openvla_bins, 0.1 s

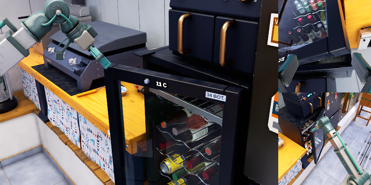R -119 -103 1043, 57 64 52, -38 -36 85, 96. Base. Camera 981, -5 -91 -41

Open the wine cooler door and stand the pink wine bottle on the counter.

135 127 131 130 140 133 255 128 128 128
